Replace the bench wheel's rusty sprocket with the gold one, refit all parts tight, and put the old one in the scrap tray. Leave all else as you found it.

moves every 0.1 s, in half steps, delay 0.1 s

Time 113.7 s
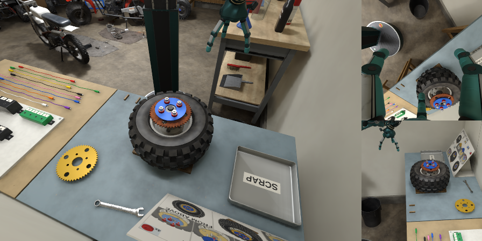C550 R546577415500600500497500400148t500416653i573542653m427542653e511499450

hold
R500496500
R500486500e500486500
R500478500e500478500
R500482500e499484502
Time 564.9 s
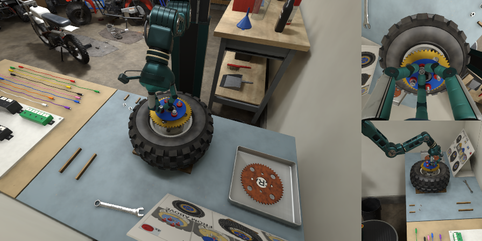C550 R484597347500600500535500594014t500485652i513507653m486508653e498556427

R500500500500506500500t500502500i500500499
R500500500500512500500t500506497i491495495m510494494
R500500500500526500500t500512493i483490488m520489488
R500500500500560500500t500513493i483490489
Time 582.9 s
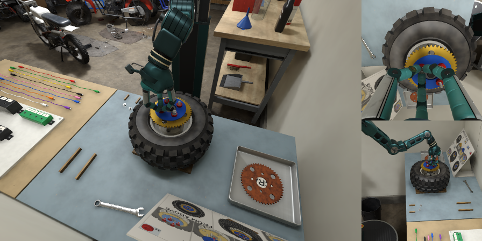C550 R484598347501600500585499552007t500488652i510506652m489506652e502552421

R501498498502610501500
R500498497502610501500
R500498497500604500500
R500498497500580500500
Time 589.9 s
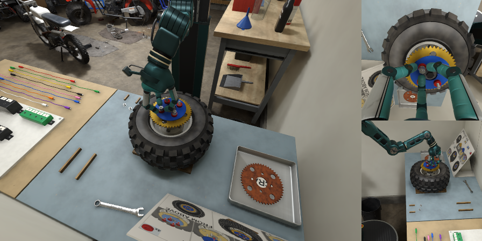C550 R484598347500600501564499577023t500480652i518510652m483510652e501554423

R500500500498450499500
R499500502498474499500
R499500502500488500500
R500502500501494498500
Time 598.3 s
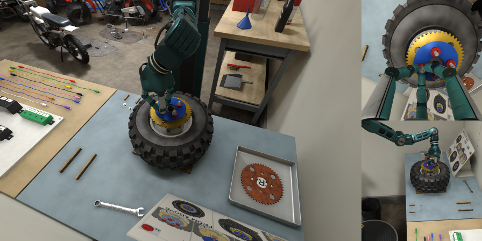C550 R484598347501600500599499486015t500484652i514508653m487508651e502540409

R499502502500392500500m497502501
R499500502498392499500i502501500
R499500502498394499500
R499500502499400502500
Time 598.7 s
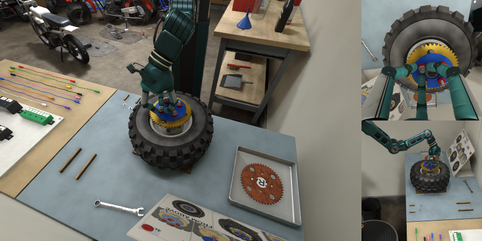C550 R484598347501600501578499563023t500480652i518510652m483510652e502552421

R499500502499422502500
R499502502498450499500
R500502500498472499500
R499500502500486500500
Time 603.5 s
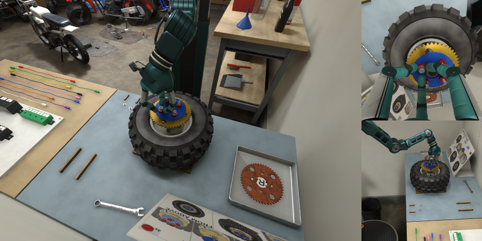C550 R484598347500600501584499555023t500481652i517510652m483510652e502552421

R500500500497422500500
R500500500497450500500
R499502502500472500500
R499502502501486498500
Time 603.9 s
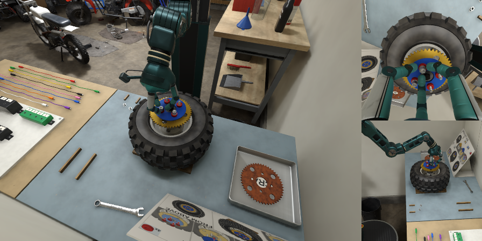C550 R484598347500600500538501592024t500481652i518510653m483510653e499556427

R500500500
hold
hold
hold
hold
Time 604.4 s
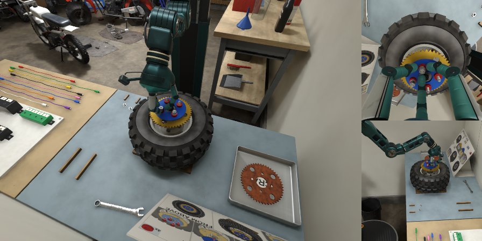C550 R484598347500600500533500595024t500481652i518510653m483510653e498557427

hold
R500502500
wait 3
R502500501500502500500t500504501i495497500m505497500
R502498501500504500500
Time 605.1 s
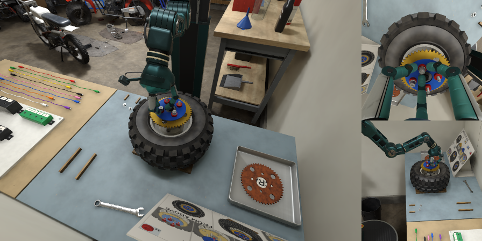C550 R484598347500600500533500595024t500481652i518510653m483510653e498557427

R500498500500504500500t500505500i495497500m505497500
R500500500500504500500t500506500i495497500m505497500
R500500500500504500500t500506500i495497500m505497500
R500500500500506500500t500501500i498499499m503498499
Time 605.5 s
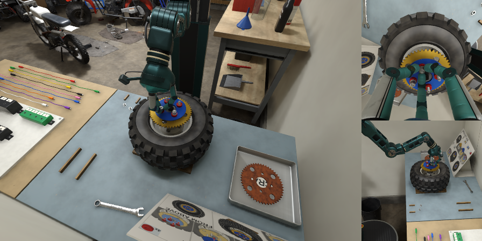C550 R484598347500600500535500593012t500486653i513507653m487507653e498557427

R500502500500512500500t500509494i487492491m514492491
R500502500500526500500t500518488i476486482m524486481
R500500500502560501500t500524484i471483476m530483475
R500498500502592501500t500523486i472484478m528484477
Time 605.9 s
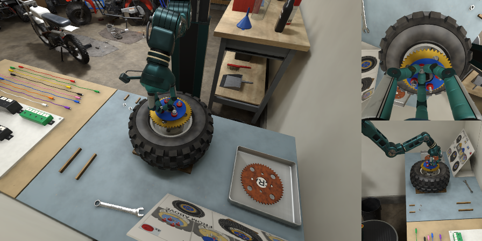C550 R484598347501600500546500589008t500488652i511506652m490506652e499556427

R500498500500606500500t500522486
R500498500499608502500
R500498500500610503500
R501498498500610500500
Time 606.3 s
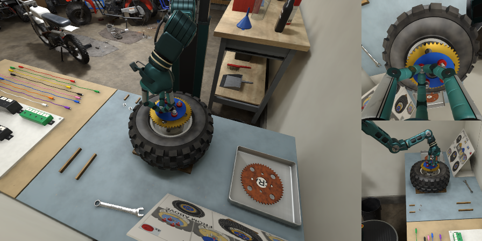C550 R484598347501600500594499533007t500488651i510506652m490506652e502550419

R501498498500608500500
R500498500500604500500
R500498500500580500500
R500498500502550501500
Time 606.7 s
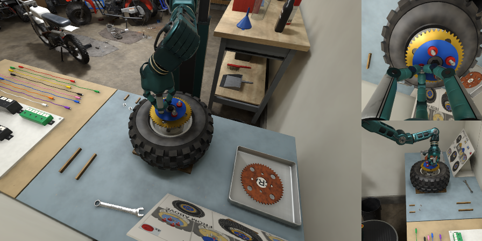C550 R484598347500600500589500454007t500488651i510506652m490506652e502535405

R500498500500528500500
R500498500500514500500
R500498500500506500500
hold
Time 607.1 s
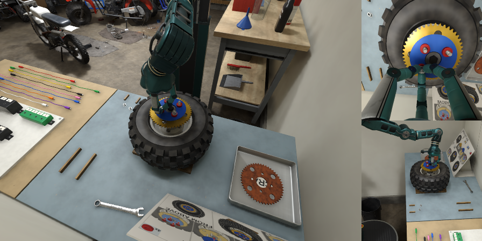C550 R484598347500600500574500432007t500488651i510506652m490506652e500527400

hold
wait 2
R500496500
hold
hold
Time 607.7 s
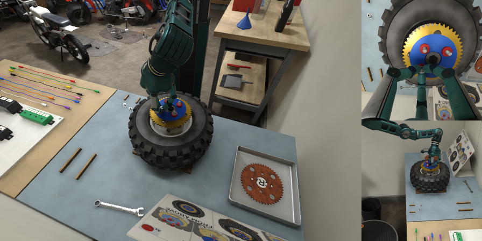C550 R484598347500600500573500432007t500488651i510506652m490506652e500527400

R501496498500496500500t500512494i485491491m515491490
R501498498500490500500t500501500i499500500m501500500
R501498498500480500500t500499500i501500500m499500500
R500498500500464500500t500499500i501501500m499501500
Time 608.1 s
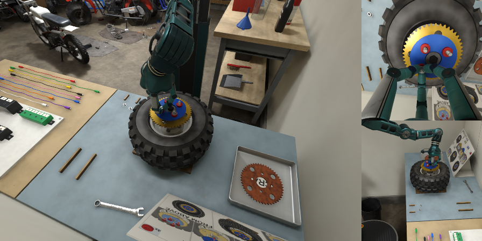C550 R484598347500600500576500435008t500487652i511506652m490506652e500527400

R500500500500434500500t500499499i501501499m498501499
R500502500500408500500t500498499i502501499m498501500
R502500501499396502500t500495499i504503499m495503500
R500500503499394502500t500494500i505503500m495503500
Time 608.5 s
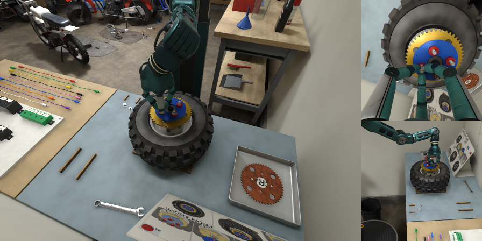C550 R484598347501600500597499476014t500484652i514508652m488507652e502540408

R500500503500394500500t500496500i503502500m496502500
R499500502500394500500t500499501i501501501
R499502502500392500500
R499502502498398499500
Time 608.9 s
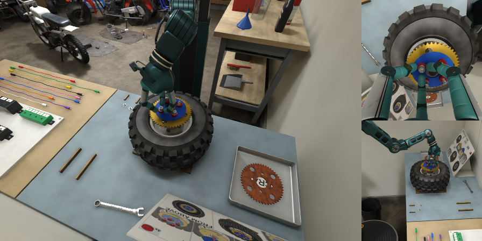C550 R484598347500600500584500554024t500479652i518510652m483510652e502552421

R497500500498422499500
R497500500500450500500
R500500500500472500500
R500500500500486500500
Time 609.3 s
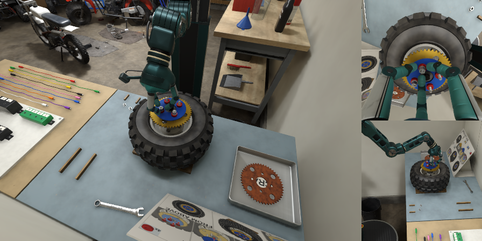C550 R484598347500600500538500592024t500480653i518510653m483510652e498556427

hold
hold
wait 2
R502502501
hold
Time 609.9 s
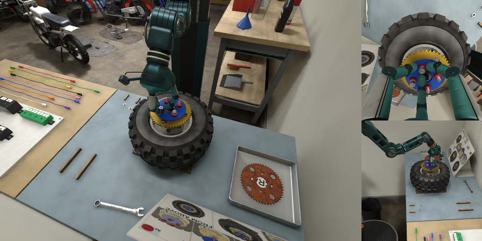C550 R484598347500600500533500595024t500480653i518510653m483510652e498557427

hold
hold
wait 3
R497500500500502500500t500505500i495497500m504498500
R497500500498504499500
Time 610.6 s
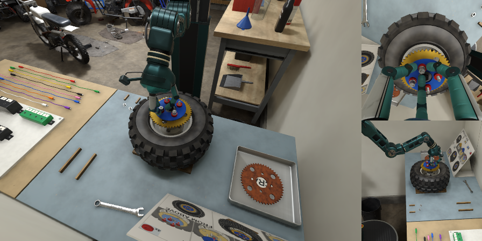C550 R484598347500600500533500594024t500480653i518510653m483510652e498557427

R500500500498504499500t500505500i495497500m504498500
R500500500500504500500t500505500i495497500m504498500
R500500500502504501500t500505500i495497500m504498500
R500500500500506500500i497498500m501500500
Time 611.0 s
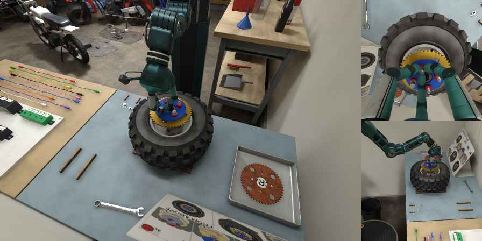C550 R484598347500600500536500593012t500486653i512507653m487508653e498557427

R500500500500512500500t500509495i488493492m512493493
R502502501500526500500t500516490i479488485m521488486
R502500501500558500500t500517490i478488484m522487485
R500498500501592498500
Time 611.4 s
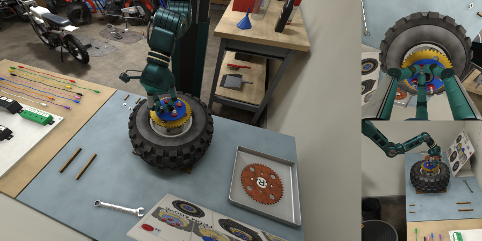C550 R484599347500600500551500586008t500488652i510506652m489507652e499556427

R501498498500606500500t500518489i477487483m523487484
R501498498502610501500t500520487i474485480m525485481
R501498498502610501500t500522486i472484477m528484478
R501498498502608501500
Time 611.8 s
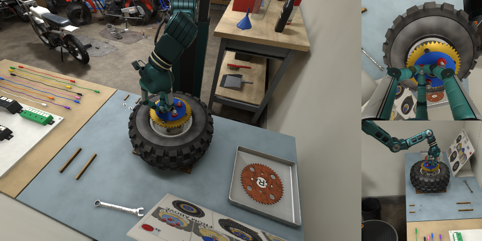C550 R484599347501600500597499523007t500489652i510506652m489507652e502550418

R501498498500610500500
R500498497500606500500
R500498497502580501500
R500498497502552501500
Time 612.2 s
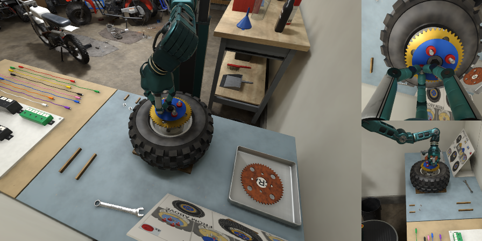C550 R484599347500600499585499448007t500489652i510506652m489507652e502536405

R500498497500530500500
R498496499501516498500
hold
hold
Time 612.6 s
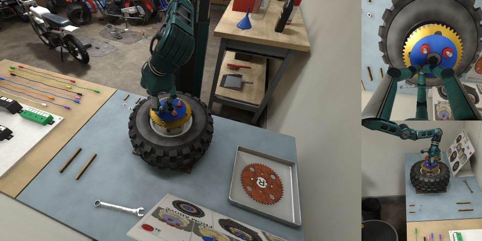C550 R484599347500600500574500432008t500488652i510506652m488507652e500527400

hold
R498498499500498500500t500512494i485491491m515491491
R500498497500492500500t500499500i499500500m501500500
R500498497498480499500i501500500m499500500
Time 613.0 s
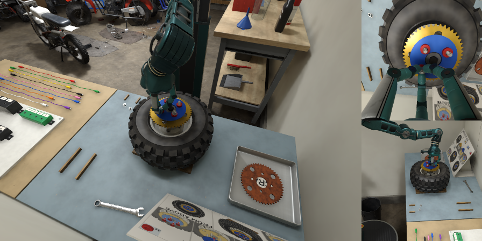C550 R484599347500600500575501434008t500488652i511506652m488507652e500527400

R500498497498464499500t500499500i501500500m498501500
R500500500500434500500t500499499i501500499m498501500
R500502500500408500500t500498499i501501499m497502500
R502502501500396500500t500494500i505503499m496502500
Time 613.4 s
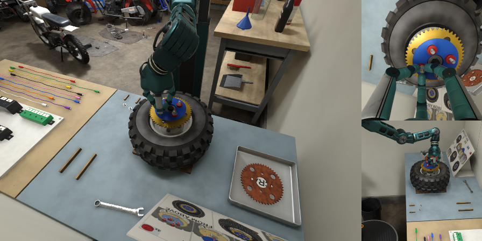C550 R484598347500600500594500467014t500485652i513508653m487508652e502536406

R500500503500394500500i505503499
R500500503500394500500
R499502502500394500500i501501500
R499502502500394500500
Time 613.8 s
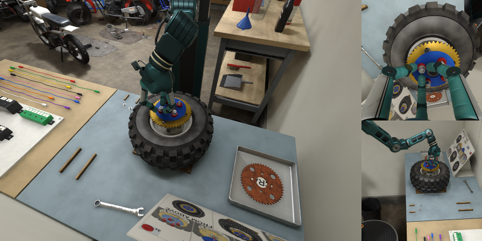C550 R484598347501600501589499546024t500480652i518510652m483510652e502550418

R499500502497398500500
R499500502497422500500
R497500500500450500500
R500500500500472500500
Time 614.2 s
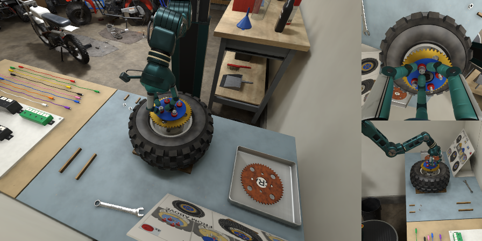C550 R484598347500600500542500591024t500480652i518510652m483510652e499556427

R500500500500486500500
hold
hold
Rt500502500i498499500m502499500
R500500500500504500500t500504500i497498500m504498500
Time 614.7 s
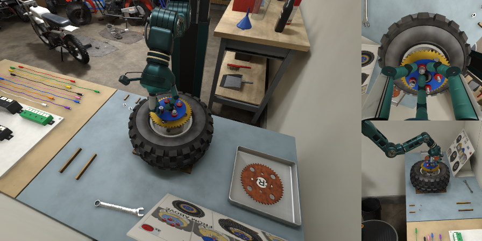C550 R484598347500600500532500595024t500480652i518510652m483510652e498557427

R500500500500506500500t500504500i496498500
R500500500500506500500t500504500i496498500m504498500
R500500500500504500500t500504500i496498500m504498500
R500500500500506500500t500504500i496498500m500500499
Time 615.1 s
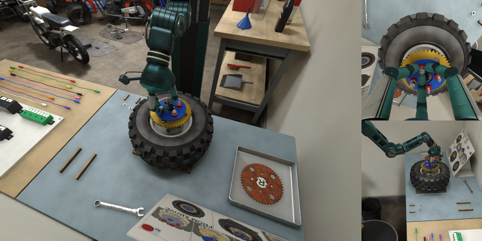C550 R484598347500600500536500593015t500484652i514508652m486508652e498557427

R500500500500512500500t500502500i496498500m499500500
R500500500500524500500t500505497i494497496m508496496
R500502500501558498500t500513493i484491489m519489489
R502502501501592498500t500517490i479488485m523486485
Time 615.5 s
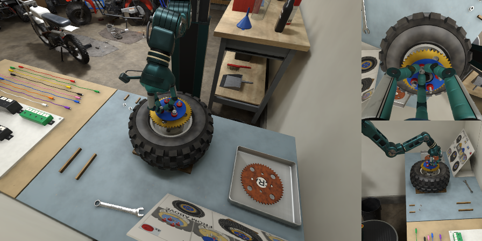C550 R484598347500600500545500589012t500487652i512507653m487508652e499556427

R503500500500606500500i479488486m524486485
R501498498500610503500t500518489i478487484m524486482
R501498498502610501500t500520487i476486482m526485480
R498500499500610500500t500522486i474485480m527484479
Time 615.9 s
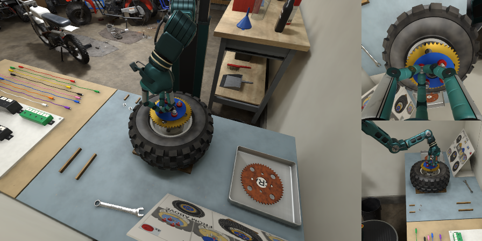C550 R484599347501600500594500533007t500488651i510506651m490506651e502550418

R498500499500610500500
R500498500502606501500
R502498501503580500500
R502498504503552500500t500521487i471483478m523486482
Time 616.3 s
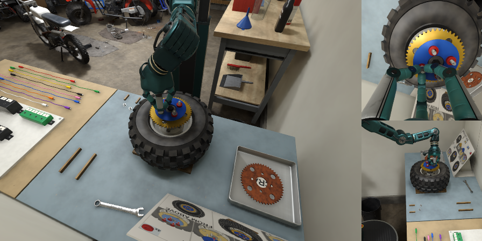C550 R484599347500600499589500454007t500488651i513507652m492505650e502535405

R503498505500530500500m521488484
R503498505498514499500
Ri469482476
R503500503501502498500
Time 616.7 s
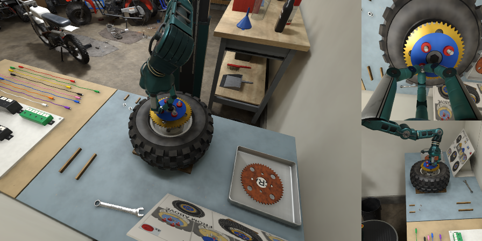C550 R483598347499600500574500432007t500489651i513507652m492505650e500527400

Ri471482476m523487482
hold
R502500501498498499500t500516491i477486484m519490488
R502500501498494499500t500506497i492495495m507496496
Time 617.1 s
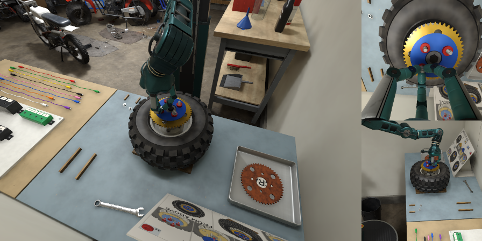C550 R484598347500600501573501431007t500489651i512507652m491505651e500525399

R502500501498488499500t500499500i501500500m499500500
R503500500498478499500t500499500
R503500500500464500500t500498500i501501500m499501500
R502502501500434500500t500498499i501501499m499501499
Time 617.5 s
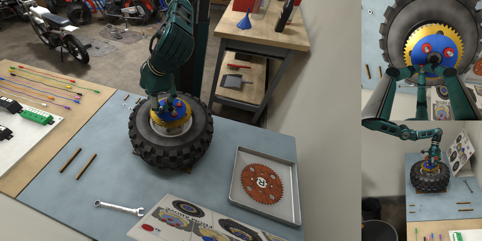C550 R484598347500600500578500438011t500486652i514508652m489506651e501529401

R502502501500406500500t500497499i503502499m497501499
R502500501500394500500
R502500501498392499500t500499500i502501500
R499500502498394499500t500499501m497501501
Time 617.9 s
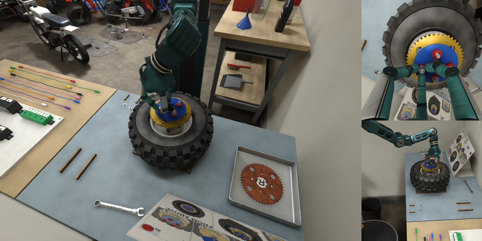C550 R484598347500600501600500497017t500483651i516509651m487508651e503544412

R497500500499394502500t500498501m497502501
R498500499499392502500t500498501i501500501m497502501
R499502502498398499500t500498501m498501501
R499500502498424499500
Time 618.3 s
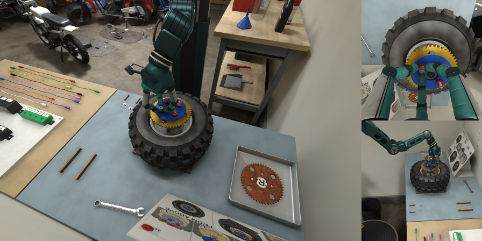C550 R484598347500600501571500571021t500482652i517510652m484509651e501554424

R500500500498450499500
R500500500500472500500
R499500502500486500500
R500500500
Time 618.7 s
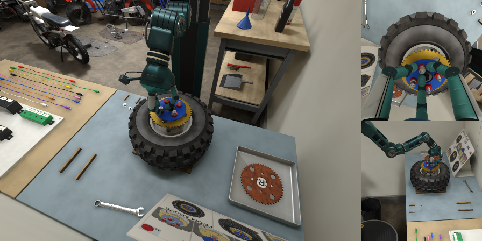C550 R484598347500600500535500594023t500481652i517510653m483510652e498557427

hold
hold
R500490500500504500500
R500478500500508500500
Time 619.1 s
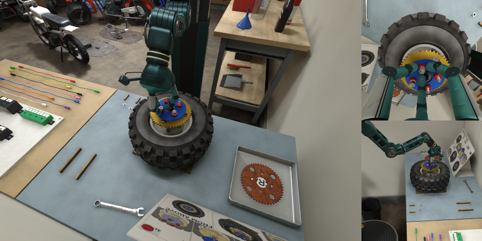C550 R484598347500600500533500594023t500481652i517510653m483510652e498557427

R500468500500514500500
R500462500500516500500
R500468500500514500500
R500478500500508500500
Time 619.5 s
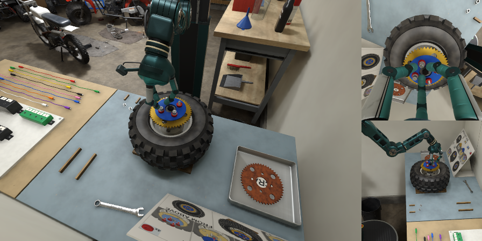C550 R484591347500600499542500591023t500481652i517510653m483510652e498555426

R500488500500504500500
hold
R500498500
hold
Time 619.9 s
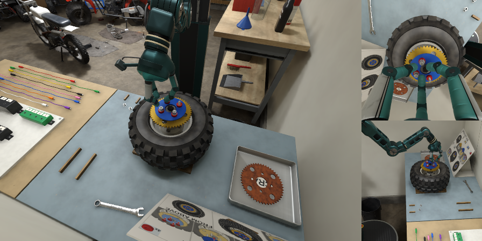C550 R484589347500600499545500589023t500481652i517510653m483510652e498555425

hold
hold
B496500500
B485500500
R500498503500502500500 B476500500
